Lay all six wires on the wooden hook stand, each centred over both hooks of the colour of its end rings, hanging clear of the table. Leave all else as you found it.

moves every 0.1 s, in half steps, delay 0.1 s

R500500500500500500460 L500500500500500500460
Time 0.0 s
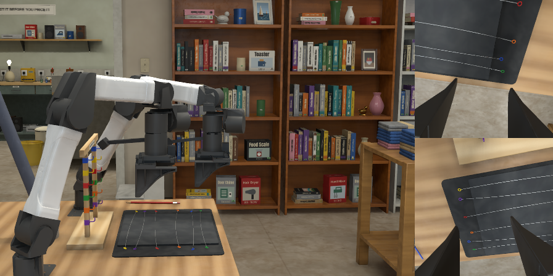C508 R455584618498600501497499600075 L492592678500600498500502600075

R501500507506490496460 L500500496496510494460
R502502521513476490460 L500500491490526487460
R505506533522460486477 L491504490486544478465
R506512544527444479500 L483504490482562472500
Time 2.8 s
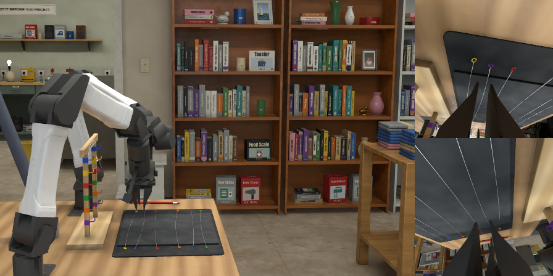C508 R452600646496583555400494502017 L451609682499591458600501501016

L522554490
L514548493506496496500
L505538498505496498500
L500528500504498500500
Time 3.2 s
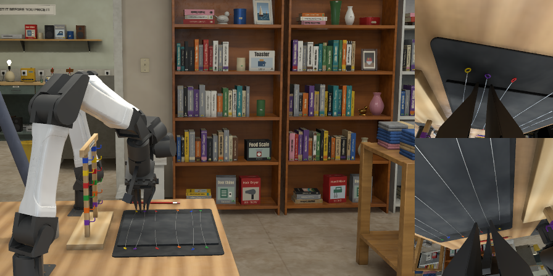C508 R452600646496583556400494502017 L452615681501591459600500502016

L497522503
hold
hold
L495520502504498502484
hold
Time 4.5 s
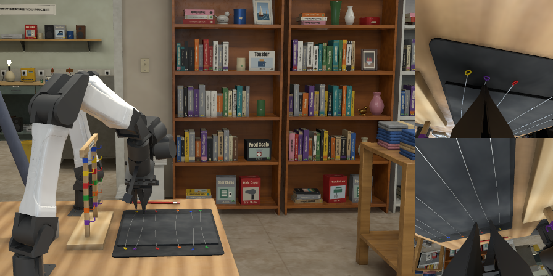C508 R452600646496583555400494502017 L452616681501591459600500503000

L495418498
L505422494502500496500
L502440495502500496500
hold
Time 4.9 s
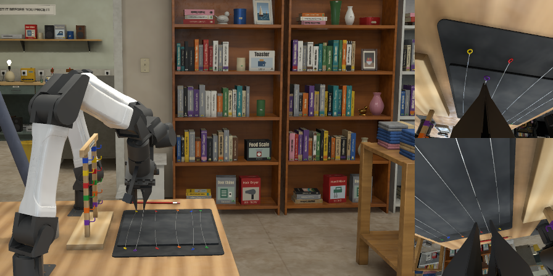C508 R452600646496583555400494502017 L453606680502591458600498502000

L493476501
hold
hold
hold
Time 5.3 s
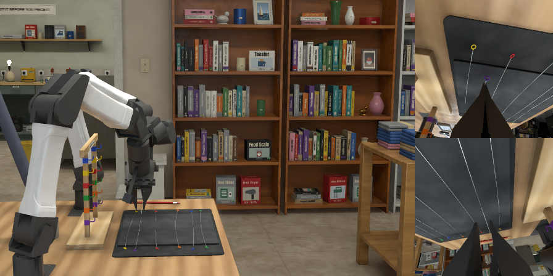C508 R452600646496583555400494502017 L452605680501591459600500501000

hold
hold
hold
hold
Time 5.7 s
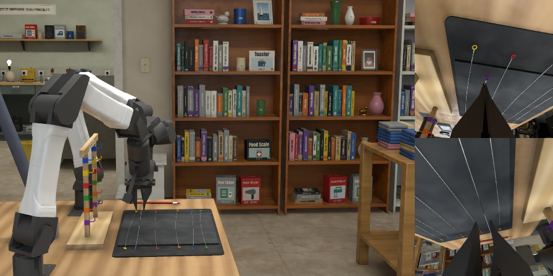C508 R452600646496583555400494502017 L452605680500591459600500501000

R500506511512492497500
R506506516523490493500
R504530511
R499548506517492497500
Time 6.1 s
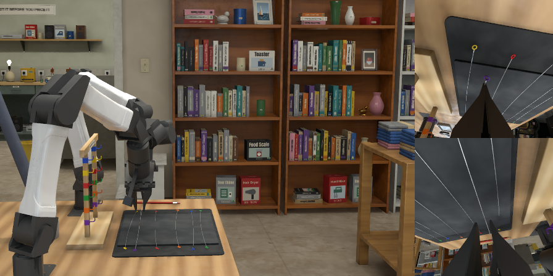C508 R452603646496582557400495501017 L452605680500591459600500501000

R502540505514494498500
R505526509510496498500
R507516510
R504514506
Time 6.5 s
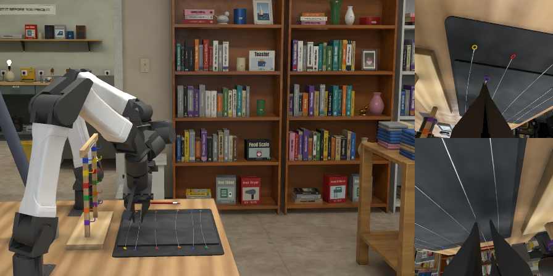C508 R451609645495581559400494499017 L452605680500591459600500501000

R499516502
hold
hold
hold
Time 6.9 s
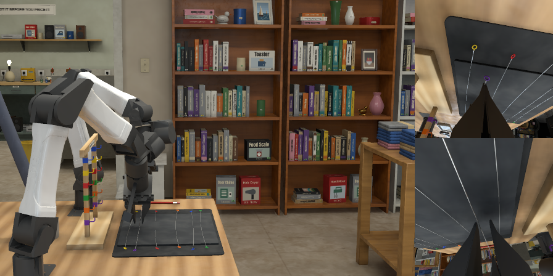C508 R451610645496580560400495499017 L452605680500591459600500501000

R501494507503500503500
R502482510
R502480510
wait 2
R498490504502500505500
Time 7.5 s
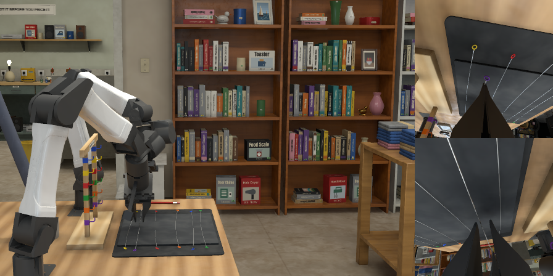C508 R452609646496579561400496499017 L452605680500591459600500501000

hold
R497492503502500505482
hold
hold
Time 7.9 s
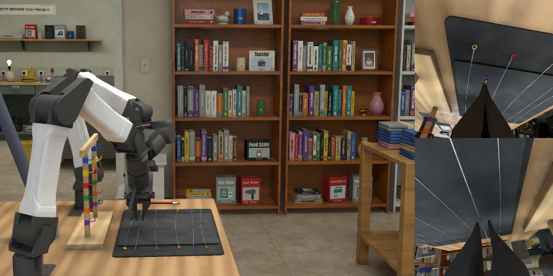C508 R452608646496579561400496499003 L452605680500591459600500501000

hold
hold
hold
hold
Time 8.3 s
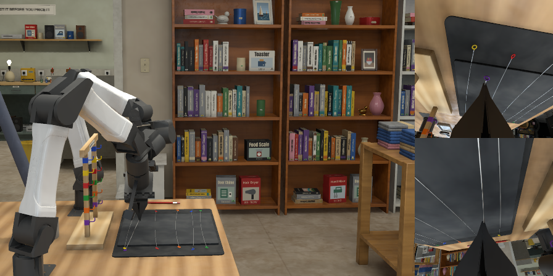C508 R452608646496579561400496499000 L452605680500591459600500501000

L504484500502498496516
hold
hold
hold
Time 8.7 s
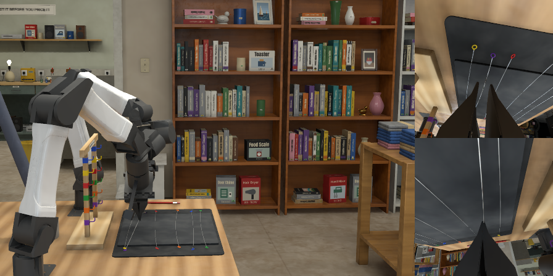C508 R452608646496579561400496499000 L452605680500591459600500501016

hold
R491492490489502506500 L502474505499500497500
R484490473471504507500 L501460513496504498500
R470474465458500512500 L523456523496506498500
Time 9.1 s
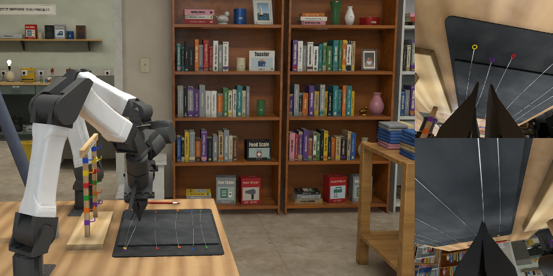C508 R452608646495580560400495499000 L452604680500591459600501502016

R460456467452496518500 L555462529
R439452475460488537500 L599484524494504493500
R421454480471480555500 L637514517496502489500
R413462479482476571500 L642538511496500489500
